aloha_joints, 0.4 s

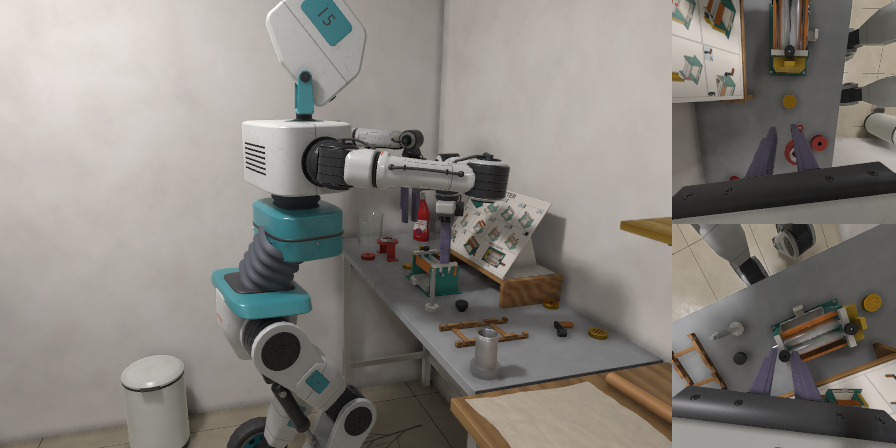R joints 84 41 -89 110 -96 89 -67, 422 -157 109, 1 -1 -100, 69 72 0, 26. L joints 93 28 -91 91 -87 90 -29, 486 111 157, 0 0 -100, -100 4 0, 26. Torso joints 277. Base. Camera -431 -1195 536, 43 87 -24, 90 -44 -1
[1.625, 0.493, -1.597, 1.592, -1.522, 1.565, -0.509, 0.20, 1.468, 0.716, -1.551, 1.926, -1.669, 1.555, -1.171, 0.21, 0.277, 0.000, 0.000, 0.000]

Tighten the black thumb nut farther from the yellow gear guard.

[1.624, 0.493, -1.597, 1.593, -1.522, 1.564, -0.509, 0.20, 1.475, 0.716, -1.560, 1.922, -1.660, 1.547, -2.079, 0.21, 0.276, 0.000, 0.000, 0.000]
